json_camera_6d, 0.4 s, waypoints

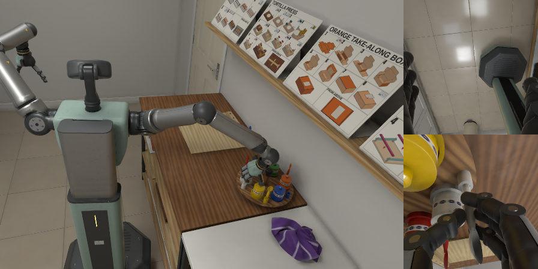R 230 214 1444, -32 50 81, -93 -1 -36, 7, tips 0 -14 145, 23 -2 145, 0 11 147, -23 3 145. L -963 -310 1592, -12 81 58, 98 1 18, 126, tips 0 76 145, 23 -74 147, 0 -74 147, -23 -74 147. Base. Camera 1104, 12 -81 -58
{"right": {"position": [0.230, 0.214, 1.444], "rotation": [0.174, 0.868, -0.465, -0.931, -0.008, -0.364], "gripper": 0.007, "thumb": [0.000, -0.014, 0.145], "index": [0.023, -0.002, 0.145], "middle": [0.000, 0.011, 0.147], "ring": [-0.023, 0.003, 0.145]}, "left": {"position": [-0.963, -0.310, 1.592], "rotation": [-0.138, -0.589, 0.796, 0.984, 0.014, 0.180], "gripper": 0.126, "thumb": [0.000, 0.076, 0.145], "index": [0.023, -0.074, 0.147], "middle": [0.000, -0.074, 0.147], "ring": [-0.023, -0.074, 0.147]}, "base": [0.000, 0.000, 0.000]}

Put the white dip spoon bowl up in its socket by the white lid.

{"right": {"position": [0.230, 0.221, 1.450], "rotation": [0.170, 0.874, -0.456, -0.930, -0.011, -0.367], "gripper": 0.000, "thumb": [0.000, -0.008, 0.142], "index": [0.023, -0.002, 0.145], "middle": [0.000, 0.002, 0.143], "ring": [-0.023, 0.003, 0.145]}, "left": {"position": [-0.963, -0.310, 1.592], "rotation": [-0.138, -0.590, 0.796, 0.984, 0.013, 0.180], "gripper": 0.126, "thumb": [0.000, 0.076, 0.145], "index": [0.023, -0.074, 0.147], "middle": [0.000, -0.074, 0.147], "ring": [-0.023, -0.074, 0.147]}, "base": [0.000, 0.000, 0.000]}
